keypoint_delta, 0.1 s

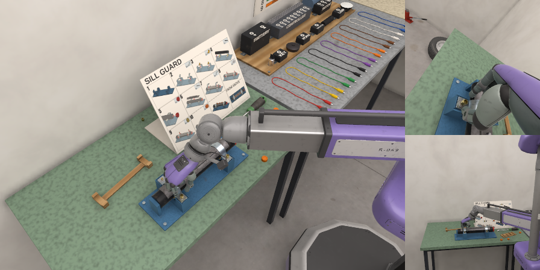R -80 835 507, 0 100 0, -85 0 -52, 7, tips 15 29 122, 15 66 123, 6 36 87, -8 31 78, -18 32 69. Base. Camera 929, -2 75 66, 100 2 0

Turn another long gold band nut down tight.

R499501500495500501507500499t500500500i500500500m500500500r500500499l500501501 B500500500
